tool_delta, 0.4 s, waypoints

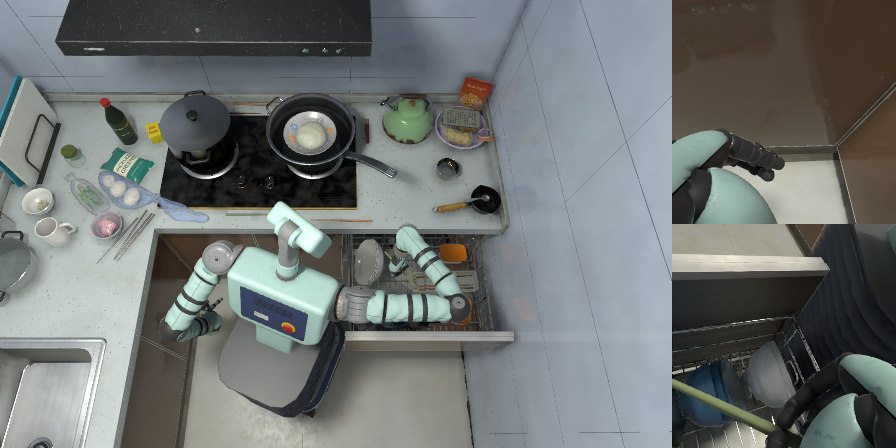R 253 1606 555, 40 91 1, -77 34 -54, 0, tips 15 30 90, 16 47 91, 5 37 57. L -538 1959 528, 23 61 76, 83 -54 18, 81, tips 13 10 103, 18 -89 104, 3 -89 105. Base. Camera 2390, 0 91 42, 100 0 0

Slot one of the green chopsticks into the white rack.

R547472612502496449500t500501500i501498499m500500501 L500500500 B500500500
